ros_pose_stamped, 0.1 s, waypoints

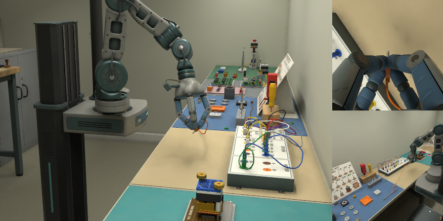R 417 -176 127, 23 -31 -92, -9 94 -34, 7, tips 0 -8 157, 10 0 157, 0 18 155, -17 0 155. Base. Camera 617 -1551 525, -21 95 -24, 98 22 1
pose: {position: {x: 0.4167, y: -0.1762, z: 0.1268}, orientation: {x: -0.066, y: 0.978, z: -0.168, w: 0.108}}
gripper: {position: 0.0069}
thumb: {thumb_x: 0.0000, thumb_y: -0.0079, thumb_z: 0.1569}
index: {index_x: 0.0097, index_y: 0.0000, index_z: 0.1572}
middle: {middle_x: 0.0000, middle_y: 0.0180, middle_z: 0.1551}
ring: {ring_x: -0.0173, ring_y: 0.0000, ring_z: 0.1554}
base: {forward: 0.0000, left: 0.0000, turn_left: 0.000}

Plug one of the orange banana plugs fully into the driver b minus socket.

pose: {position: {x: 0.4514, y: -0.1828, z: 0.1353}, orientation: {x: 0.032, y: 0.979, z: -0.121, w: 0.161}}
gripper: {position: 0.0000}
thumb: {thumb_x: 0.0000, thumb_y: 0.0054, thumb_z: 0.1489}
index: {index_x: -0.0105, index_y: 0.0000, index_z: 0.1441}
middle: {middle_x: 0.0000, middle_y: 0.0028, middle_z: 0.1470}
ring: {ring_x: -0.0021, ring_y: 0.0000, ring_z: 0.1472}
